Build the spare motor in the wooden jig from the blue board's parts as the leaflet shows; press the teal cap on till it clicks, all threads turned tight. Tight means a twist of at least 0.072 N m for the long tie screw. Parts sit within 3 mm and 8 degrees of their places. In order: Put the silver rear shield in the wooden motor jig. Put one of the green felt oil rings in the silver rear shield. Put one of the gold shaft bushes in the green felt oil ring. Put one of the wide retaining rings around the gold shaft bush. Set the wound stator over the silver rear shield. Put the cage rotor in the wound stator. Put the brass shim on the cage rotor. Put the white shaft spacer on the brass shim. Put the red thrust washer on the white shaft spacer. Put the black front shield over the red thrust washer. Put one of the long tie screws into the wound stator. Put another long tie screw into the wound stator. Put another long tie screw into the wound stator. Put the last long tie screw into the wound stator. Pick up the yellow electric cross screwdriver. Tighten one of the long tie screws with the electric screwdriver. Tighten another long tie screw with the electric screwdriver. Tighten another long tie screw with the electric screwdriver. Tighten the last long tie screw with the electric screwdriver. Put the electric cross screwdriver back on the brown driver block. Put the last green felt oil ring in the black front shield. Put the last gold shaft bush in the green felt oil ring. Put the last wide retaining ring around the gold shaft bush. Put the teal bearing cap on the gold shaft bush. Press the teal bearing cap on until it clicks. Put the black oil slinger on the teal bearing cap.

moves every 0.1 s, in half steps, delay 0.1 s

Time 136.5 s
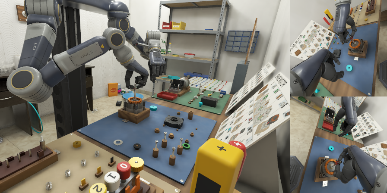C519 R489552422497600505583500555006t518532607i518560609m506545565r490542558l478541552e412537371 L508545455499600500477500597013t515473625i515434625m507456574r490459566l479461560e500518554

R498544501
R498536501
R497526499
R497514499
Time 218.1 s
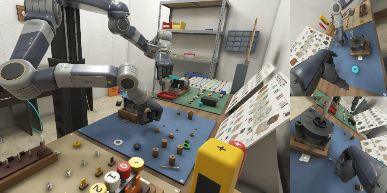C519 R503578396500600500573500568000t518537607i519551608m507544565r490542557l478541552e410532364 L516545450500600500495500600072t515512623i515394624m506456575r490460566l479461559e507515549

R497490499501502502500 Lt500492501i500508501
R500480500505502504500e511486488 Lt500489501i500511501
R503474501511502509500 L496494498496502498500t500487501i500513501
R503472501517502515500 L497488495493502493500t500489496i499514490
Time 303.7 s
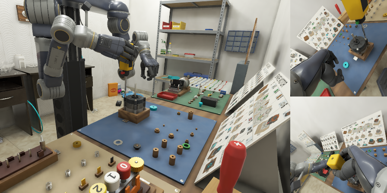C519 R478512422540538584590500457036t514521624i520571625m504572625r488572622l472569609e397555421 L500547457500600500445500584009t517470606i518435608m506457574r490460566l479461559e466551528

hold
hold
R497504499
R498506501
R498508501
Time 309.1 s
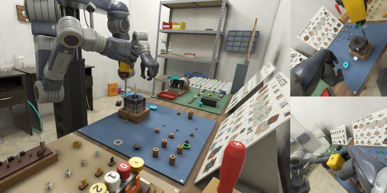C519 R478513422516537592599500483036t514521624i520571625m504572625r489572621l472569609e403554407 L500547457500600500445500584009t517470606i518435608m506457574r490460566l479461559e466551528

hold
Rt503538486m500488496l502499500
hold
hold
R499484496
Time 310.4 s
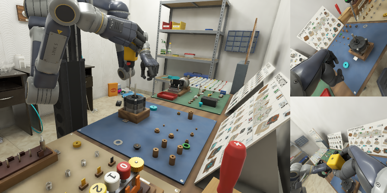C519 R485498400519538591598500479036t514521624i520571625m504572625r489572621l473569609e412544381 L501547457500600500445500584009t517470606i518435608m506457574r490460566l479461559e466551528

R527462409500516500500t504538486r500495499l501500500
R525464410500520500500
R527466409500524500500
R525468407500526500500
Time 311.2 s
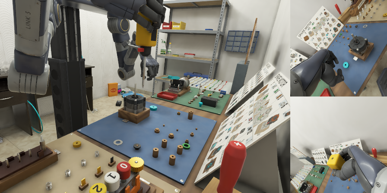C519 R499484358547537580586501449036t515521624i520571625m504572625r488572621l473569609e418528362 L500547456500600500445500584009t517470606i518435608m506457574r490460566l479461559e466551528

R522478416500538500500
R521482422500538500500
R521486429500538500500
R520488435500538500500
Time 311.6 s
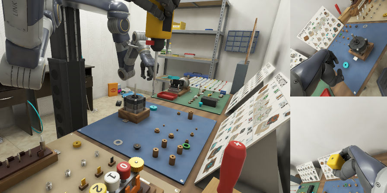C519 R505480338567537564569500427036t515521624i520571625m504572625r488572621l473569609e417523358 L500547456500600500445500584009t517470606i518435608m506457574r490460566l479461559e466552527

R521490439500538500500
R521494442498540501500
R519496443498540501500
R517498447499538498500
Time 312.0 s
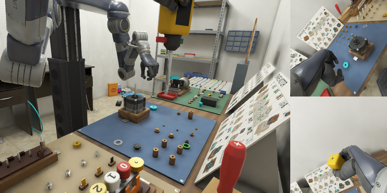C519 R510478323582538542546501411036t515521624i520571625m504572625r488572621l473569609e419521357 L500547456500600500445500584009t517470606i518435608m506457574r490460566l479461559e466552527

R516500450499538498500
R519504453500538500500
R517506454500538500500
R516512457500538500500e519496506
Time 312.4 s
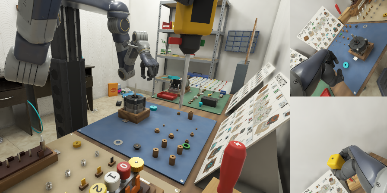C519 R515479309591538518519501402036t515521624i520571625m504572625r488572621l473569609e422520358 L500547456500600500445500584009t517470606i518435608m506457574r490460566l479461559e466552527

R516514460500538500500e520496508
R517518464500538500500e525500512
R514522468498538501500e529502514
R514528471498538501500t505539486r500495499l499500500e530502516
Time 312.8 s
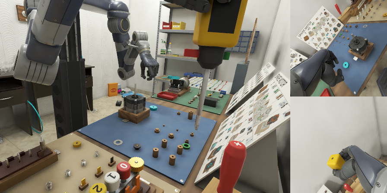C519 R518483298592538492491501400036t515521624i520571625m504572625r488572621l473569609e427519359 L500547456500600500445500584009t517470606i518435608m506457574r490460566l479461559e465551528

R512532475500538500500
R510538483500538500500
R509540489500538500500l501498500
R507542493500538500500
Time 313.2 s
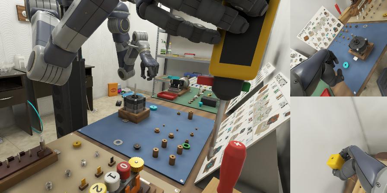C519 R521490291586538466463501407036t515521624i520571625m504572625r488571621l472569609e433520363 L500547456500600500445500584009t517470606i518435608m506457574r490460566l479461559e466551528

R506542498500536500500
R502552503498530501500r500495499l501500500
R501560504498522501500
R498562504
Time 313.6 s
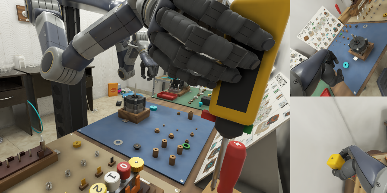C519 R522501289574539445441500419036t516521624i520571625m504571625r488571621l472568609e439521368 L500547457500600500445500584009t517470606i518435608m506457574r490460566l479461559e466551528

R497558502e488518508
R497544502e490512502
R497526502t502539486
R498510504
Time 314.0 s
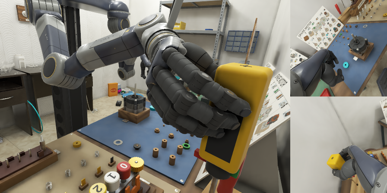C519 R522514289572539442437500422036t516521624i520571625m504571625r487571621l472568609e437525370 L500547457500600500445500584009t517470606i518435608m506457574r490460566l479461559e465551528

hold
hold
hold
hold
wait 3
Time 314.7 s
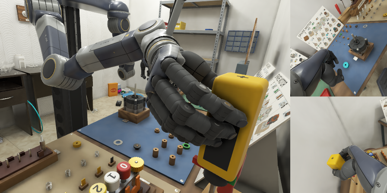C519 R522516289572539442437500422036t516521624i520571625m504571625r487571621l472568610e437526371 L500547457500600500445500584009t517470606i518435608m506457574r490460566l479461559e465551528

hold
hold
hold
R497494502
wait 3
R498500497
R499504491
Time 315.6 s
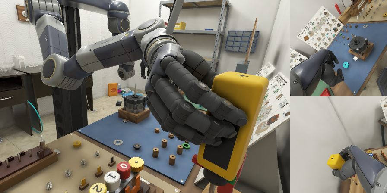C519 R522515289572539442437500422036t516521624i520571625m504571625r487571621l472568610e437526371 L500547457500600500445500584009t517470606i518435608m506457574r490460566l479461559e465551528

R498506490t501539485r501495499l500499500
R499506491
R497510495
R497512499
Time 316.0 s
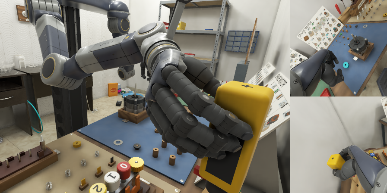C519 R522518286572539442437500422036t515521624i520571625m504571625r488571622l472568610e437525370 L500547456500600500445500584009t517470606i518435608m506457574r490460566l479461559e465551528

R497512502
R498508504
R498506504
R499504503
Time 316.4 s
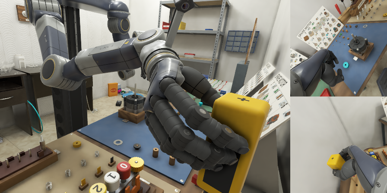C519 R522521286572539442437500422036t515521624i520571625m504571625r488571622l472568610e437526371 L500547457500600500445500584009t517470606i518435608m506457574r490460566l479461559e465551528

R499504503
R497506502502502499500
R497508502
hold
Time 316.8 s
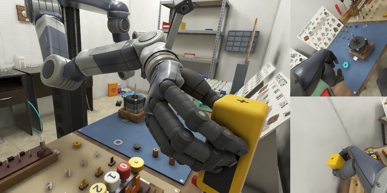C519 R522521286572538442437500423036t515521624i520571625m504572625r488571622l472568610e437526371 L500547457500600500445500584009t517470606i518435608m506457574r490460566l479461559e465551528

hold
hold
R498490501
R498476501
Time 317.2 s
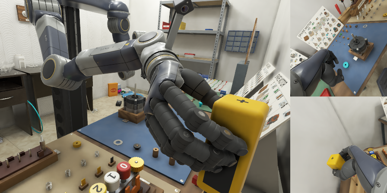C519 R522521286572538442437500423036t515521624i520571625m504571625r488571622l472568610e437526371 L500547457500600500445500584009t517470606i518435608m506457574r490460566l479461559e465551528

R498464501
R498466504
R496478505
hold
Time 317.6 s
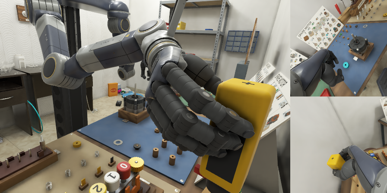C519 R522516286571539442437501423036t514521624i520571625m504572625r488571622l472568610e438525370 L500547456500600500445500584009t517470606i518435608m506457574r490460566l479461559e465551528

hold
hold
R498496501
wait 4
R497500507
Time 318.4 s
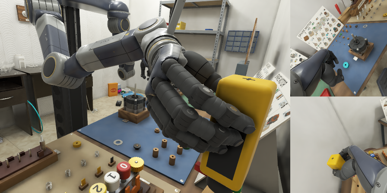C519 R522516286571539442437501423036t514521624i520571625m504572625r488571622l472568610e438524370 L500547457500600500445500584009t517470606i518435608m506457574r490460566l479461559e465551528

R498504511
R497506514t503539486l502499500
R497506514
R497510509
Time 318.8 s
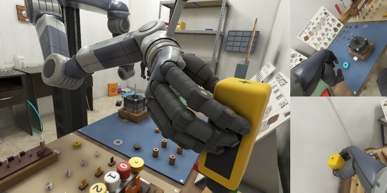C519 R522517287571539442437501423036t515521624i520571625m504571625r488571622l472568610e437526371 L500547457500600500445500584009t517470606i518435608m506457574r490460566l479461559e465551528

R499512506
R499510503
R499508503
R497506502
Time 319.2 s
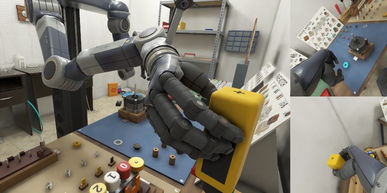C519 R522520288571539442437501423036t515521624i520571625m504571625r488571622l473568610e437527372 L500547457500600500445500584009t517470606i518435608m506457574r490460566l479461559e465551528

R497506502
R497504502
R497504502
Rr500495499l500499499
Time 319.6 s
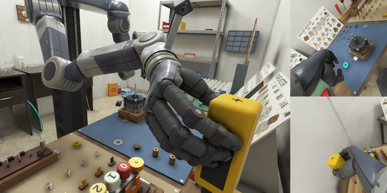C519 R522522288571539442437501423036t515521624i520571625m504571625r488571622l473568610e437528372 L500547457500600500445500584009t517470606i518435608m506457574r490460566l479461559e465551528

hold
R499496503
hold
hold
R497496502
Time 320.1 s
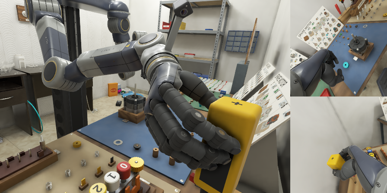C519 R522522288571539442437501423036t515521624i520571625m504571625r487571622l472568609e437528372 L500547457500600500445500584009t517470606i518435608m506457574r490460566l479461559e465551528

R497498502
R497510502497500499500
R498524504
R499532506
R499534506
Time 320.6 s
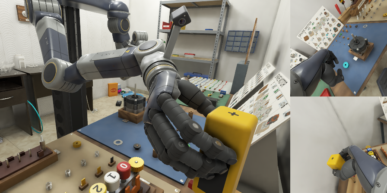C519 R522526288572538441437500423036t515521624i520571625m504571625r487571622l472568609e436529373 L500547457500600500445500584009t517470606i518435608m506457574r490460566l479461559e465551528

R496538505498500501500e491508501
R496536505
R497528502
R498522504
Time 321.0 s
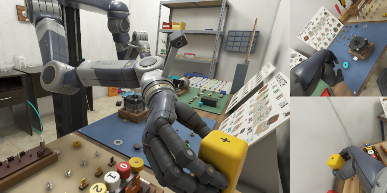C519 R522535289571538441437499423036t515521624i520571625m504571625r487571622l472568609e434531374 L500547457500600500445500584009t517470606i518435608m506457574r490460566l479461559e466551527

hold
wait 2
R498498501t501521495i500489497m500494498r500497500
Rt499500500i500499500m500499500r500499500
Rt500499500i500501500m500502500r500502500l500502500
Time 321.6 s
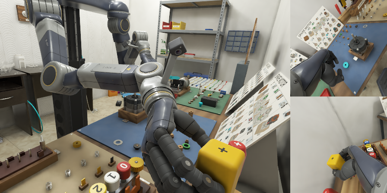C519 R522537289571538441437499423037t515520624i520572625m504572625r487571622l472568609e434531374 L500547457500600500445500584009t517470606i518435608m506457574r490460566l479461559e466551527

Rt500498500i500503500m500503500r500503500l500503500
Rt500498500i500504500m500504500r500505500l500505500
Rt500492499i500508500m500507500r500508500l500512500
Rt500488499i500513500m500513500r500512500l500517500
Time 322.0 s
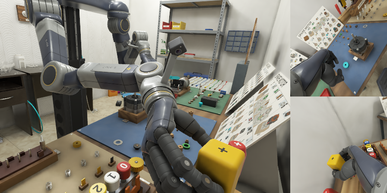C519 R522537289571538441437499423044t514516624i520576625m504576625r487576622l472573609e434531374 L500547457500600500445500584009t517470606i518435608m506457574r490460566l479461559e466551527

Rt501491500i501509500m500509500
Rt501496500
hold
Rt500501500
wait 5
